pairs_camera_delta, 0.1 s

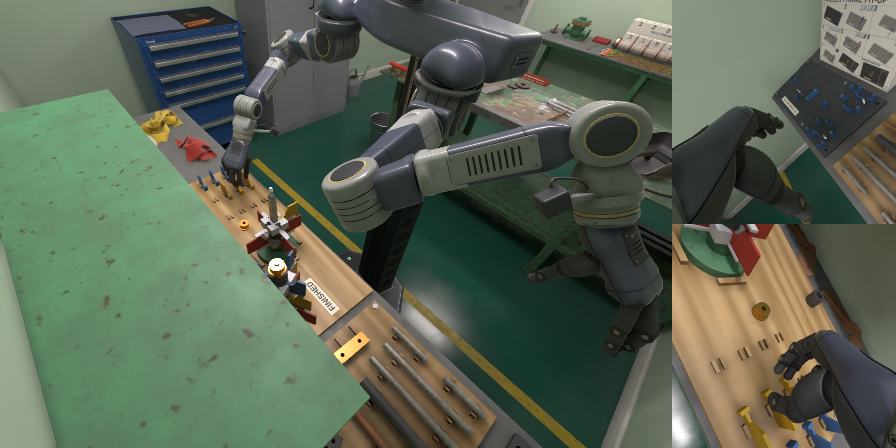R -321 -154 1065, -12 60 79, -30 74 -60, 23, tips 16 28 125, 24 65 125, 6 66 125, -10 40 66, -22 39 60. L 325 118 425, -7 67 74, -51 -66 55, 96, tips 15 12 123, 21 -106 124, 4 -106 125, -13 -107 122, -28 -104 102. Base. Camera 791, 7 -67 -74

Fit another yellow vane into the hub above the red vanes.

R: position x=-43 y=-7 z=+3 rotation rx=-6.1 ry=+13.4 rz=+9.2 grip=-1 thumb thumb_x=+0 thumb_y=+0 thumb_z=+0 index index_x=+0 index_y=-1 index_z=+0 middle middle_x=+0 middle_y=+0 middle_z=+0 ring ring_x=+0 ring_y=+0 ring_z=+0 little little_x=+0 little_y=+0 little_z=+0 | L: position x=+0 y=+0 z=+0 | base forward=+0 left=+0 turn_left=+0.0
